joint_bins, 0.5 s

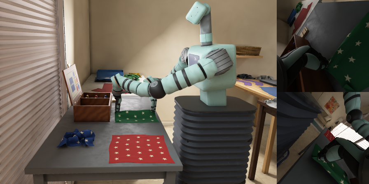R joints 19 47 -34 126 96 -72 -22, 313 -94 47, -1 21 -98, -1 98 21, 0, tips 11 33 105, 17 40 105, 2 40 106. L joints 70 4 -45 54 84 -85 -16, 537 -92 47, 6 21 -98, -3 98 21, 0, tips 11 -35 104, 19 -40 105, 3 -41 105. Torso joints 217. Base. Camera 512 1197 478, -7 -97 -24, -100 7 3

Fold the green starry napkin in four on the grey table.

108 134 140 111 150 139 80 0 128 128 128 128 128 128 128 128 128 140 103 117 84 114 152 113 0 128 128 128 128 128 128 128 128 128 128 128 128 128
